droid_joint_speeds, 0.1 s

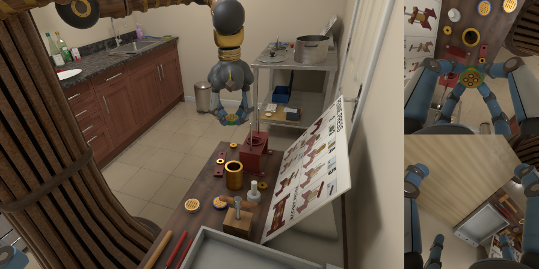R joints -34 99 85 119 80 90 5, 550 -435 368, 0 0 -100, 0 100 0, 195, tips 0 -110 179, 109 0 179, 0 109 179, -109 0 179. L joints 58 92 -98 120 -92 81 -52, 583 256 237, 0 0 -100, -42 -91 0, 41, tips 0 30 177, 31 0 177, 0 -30 176, -30 0 177. Torso joints 435. Camera 809 -354 590, -41 74 -53, 90 43 -10

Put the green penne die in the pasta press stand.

[0.00, 0.00, 0.00, 0.00, 0.00, 0.00, 0.00, 0.00, 0.000, 0.000, 0.000, 0.000, 0.000, 0.000, 0.000, 0.000, 0.000, 0.000, 0.000, 0.000, 0.22, 0.06, 0.06, -0.36, 0.16, 0.02, -0.94, 0.86, 0.000, 0.000, 0.000, 0.000, 0.000, 0.000, 0.000, 0.000, 0.000, 0.000, 0.000, 0.000, 0.000]
